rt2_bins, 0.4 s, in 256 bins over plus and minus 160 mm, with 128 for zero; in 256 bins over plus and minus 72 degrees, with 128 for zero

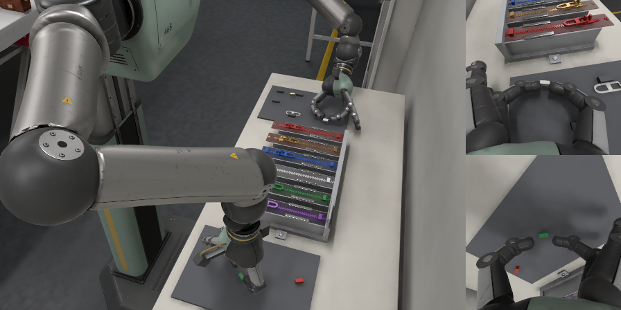R 385 -332 29, -2 2 -100, -78 62 3, 26, tips 0 -23 129, 23 103 129, 0 21 130, -23 103 129. L 472 249 24, -8 -83 -55, -97 19 -13, 10, tips 0 16 129, 23 -91 138, 0 -11 131, -23 -91 138. Base. Camera 511 -760 761, -23 70 -67, 95 31 0

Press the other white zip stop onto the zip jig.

0 128 128 128 128 128 128 203 128 128 128 128 128 128 128 128 128 128 128 128 128 128 125 128 128 128 255 128 128 128 128 128 128 128 128 128 128 128 128 128 128 128
